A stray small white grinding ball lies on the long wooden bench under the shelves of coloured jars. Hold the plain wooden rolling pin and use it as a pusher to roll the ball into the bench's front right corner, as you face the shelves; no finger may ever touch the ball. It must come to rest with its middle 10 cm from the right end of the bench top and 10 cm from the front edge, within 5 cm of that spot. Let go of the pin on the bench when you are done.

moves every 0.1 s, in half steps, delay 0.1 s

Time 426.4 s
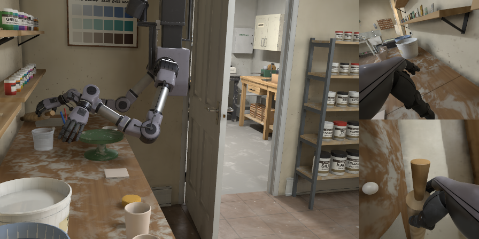C513 R295628810441574534434481427053t516514625i524581626m505582625r487575621l466576609e418605813 L386605624457589485484509598096t515512623i526395624m505394625r484394622l460398603e471609666

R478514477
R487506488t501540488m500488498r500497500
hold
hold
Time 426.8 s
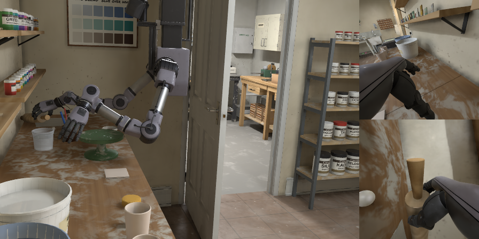C513 R292631806442574534433481428053t518514625i524581626m505582625r487575621l466576609e415601810 L386606625457589485484509598096t515512623i526395624m505394625r484394622l460398603e471609666

hold
R513498513500490502500
R529500529504486504500
R545504543506484505500
R549506548506482505500
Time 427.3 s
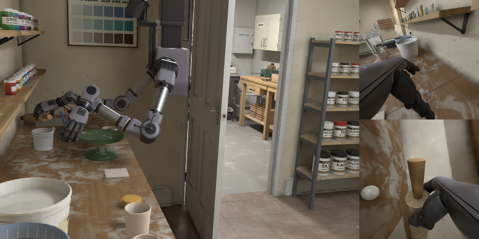C513 R295631809440573533436481425053t518514625i524581626m505582625r487575621l466576609e418605813 L386605624457589485484509598096t515512623i526395624m505394625r484394622l460398603e471609665

R550508552508482505500
R548510552508484505500
R549512550508486505500
R545516545506486503500
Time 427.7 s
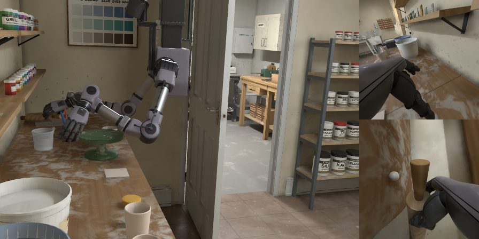C513 R305632819433569529446482418053t514514624i524581626m505583626r487577622l466576609e428614822 L386605624457589485484509598096t515512623i526395624m505394625r484394622l460398603e472609665

R538520540506488503500
R530522534506492503500
R525524527504494502500
R520526520504494500500
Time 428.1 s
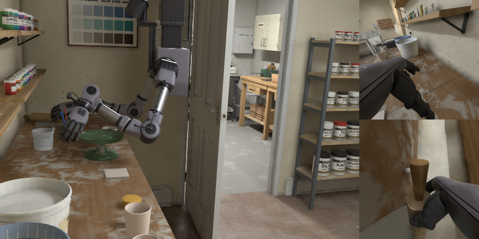C513 R313636827429565526454485412053t514514624i524581626m505583626r487577622l466576609e436619832 L386605625457589485484509598096t515512623i526395624m505394625r484394622l460398603e472609665

R511524513502496500500
R505520509502498500500
R504514504
hold
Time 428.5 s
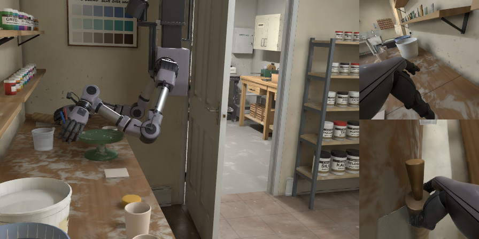C513 R316641830427563524458486410053t514514624i524581626m505583625r487577621l466576609e439620836 L386605624457589485484509598096t515512623i526395624m505394625r484394622l460398603e472609665

Rt506540488m500487497
hold
Rt504531493i499483497m500490498r500496500
Rt501511499i500494500m500497500r500499500
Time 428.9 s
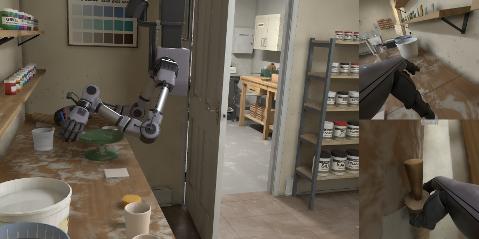C513 R316642830427563525458487410053t514514624i524581626m505583625r487577621l466576609e440620837 L386605624457589485484509598096t515512623i526395624m505394625r484394622l460398603e472609666

Rt499500500i500501500m500500501r500501500
Rt499500500m500501501l500501500
Rt499500500i500501500m500501500r500501500l500502500
Rr500501500
Rt500498500i500503500m500503500r500503500l499503500
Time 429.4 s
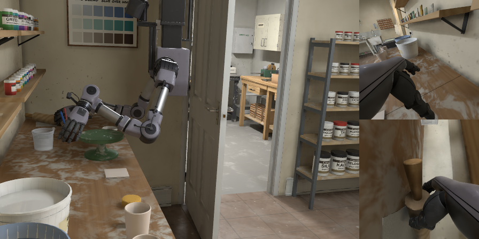C513 R316642830427564525458486410057t514511625i524583626m505585626r486579621l466577609e439620836 L386605624457589485484509598096t515512623i526395624m505394625r484394622l460398603e472609666

Rt501494499i501507500m500506500r499507500l499507500
Rt501490499i501509499m500509499r499509500l498510500
Rt501490500i501510500m500510500r499510500l498510499
Rt501491500i501509500m500510500r499510500l498508498
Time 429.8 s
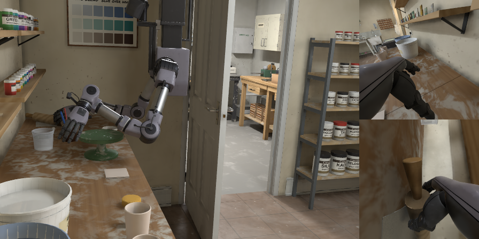C513 R316642831427564525458487410069t514506624i524590626m505591625r486586622l464586609e439620836 L386605625457589485484509598096t515512623i526395624m505394625r484394622l460398603e472609666

Rt500495500m500506500l499506498
R500498500t500498500i500501500m500501500
R500480500i500498500m500498500
R496458502i500497500m500497500
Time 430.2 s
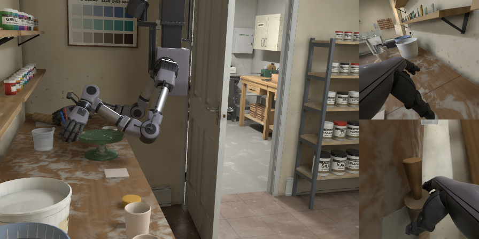C513 R316642830427564525458487410087t515497624i525598626m505600625r485595622l462594607e439620836 L386605625457589485484509598096t515512623i526395624m505394625r484394622l460398603e472609666

R485438508496500498500
R472430519493500493500t500501500m500498500
R450432535487500488500
R437446541484502484500
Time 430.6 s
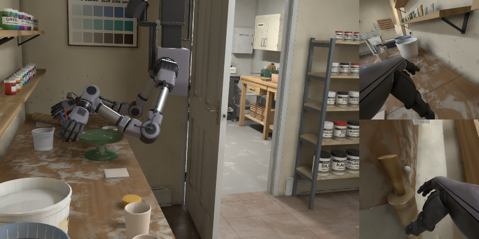C513 R313630832429566523457485411084t515497624i525595626m505597625r485595622l462595607e434617839 L386605624457589485484509598096t515512623i526395624m505394625r484394622l460398603e472609665

R443462538485502486500
R459474528489500491500
R482490514494500495500
hold
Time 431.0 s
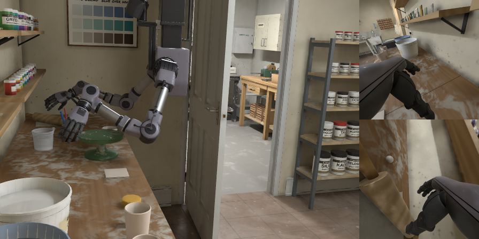C513 R302622840435575516455480413083t515498624i525595626m505596626r485595622l462595607e420606845 L385605625457589485484509598096t515512623i526395624m505394625r484394622l460398603e471609666

hold
R500500500500500500500
R498504502
R492522503
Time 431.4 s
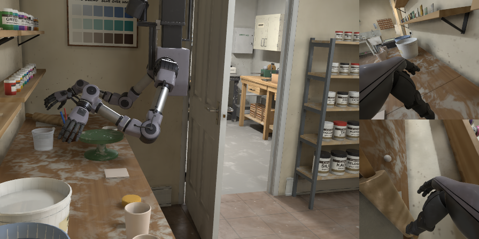C513 R301622840436575516455480413083t515498624i525595626m505596626r485595622l462595607e419605845 L386605624457589485484509598096t515512623i526395624m505394625r484394622l460398603e472609666

R483542504
R477556503
R477556503
R483556504
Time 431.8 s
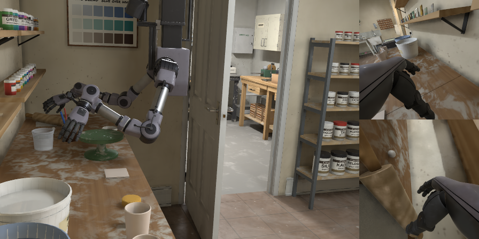C513 R298629841436575516455480413083t515498624i525595626m505596626r485595622l462595607e417604844 L386605624457589485484509598096t515512623i526395624m505394625r484394622l460398603e472609666

R488548503
R492540503
R494528501
R496516502
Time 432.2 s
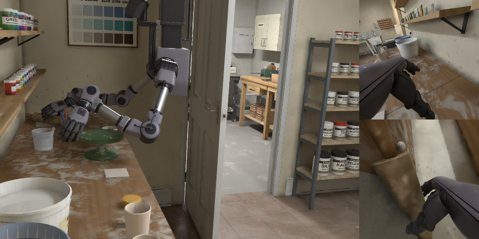C513 R295640842436575516455480413083t515498624i525595626m505596626r485595622l462595607e414601843 L386605624457589485484509598096t515512623i526395624m505394625r484394622l460398603e471609666

hold
hold
hold
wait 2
R500500498
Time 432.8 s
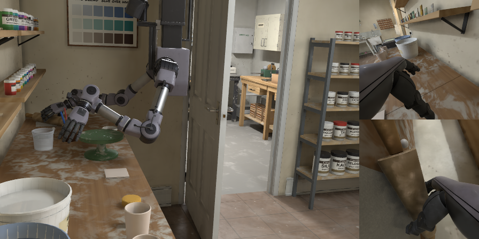C513 R294642842436575516455480413083t515498624i525595626m505596626r485595622l462595607e413600843 L386605625457589485484509598096t515512623i526395624m505394625r484394622l460398603e472609666

hold
hold
hold
Rt500505500i500498500m500497500r500496500l501497501
Rt500506500i500496500m500495500r500495500l501496502
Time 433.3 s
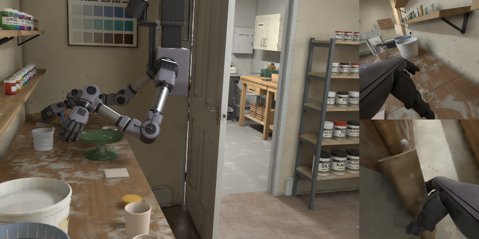C513 R294642842436575516455480413082t515498624i525595626m505596626r485595622l462594607e413601842 L386605625457589485484509598096t515512623i526395624m505394625r484394622l460398603e472609666

Rt500506500r500495500l501495502
Rt500506500i500496500m500495500r500495500l501495501
Rt500506500i500496500m500495500r500495500
Rt500505500i500496500m500495500r500495500l501495500
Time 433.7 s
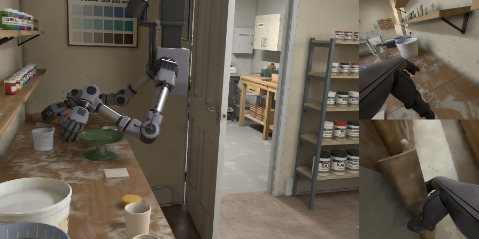C513 R294642842436575516455480413069t515506624i524590626m505590626r486588622l464586610e413601842 L386605624457589485484509598096t515512623i526395624m505394625r484394622l460398603e472609666

Rt500505500i500496500m500495500r500495500l501496500
Rt500505500i500496500m500495500r500495500l501496500
Rt500504500i500496500m500495500r500495500l501496500
Rt500499500i500496500m500500499r500495500
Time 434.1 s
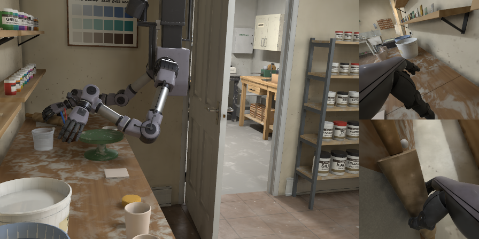C513 R294642842436575516455480413058t515512624i524585626m505584626r486581622l465580610e413601842 L386605624457589485484509598096t515512623i526395624m505394625r484394622l460398603e472609666

Ri500496500r500495500l501496500
Ri500495500r500501500l501496500
Rt500508500i500498500m500498500r500499500l500501500
Rt501523497i499490499m500494500r500497500
Rt503536492i499482497m500490499r500495499
Rt503539489i498479496m500488498r500494499
R500490500t504540489i498477496m500486498l500499500
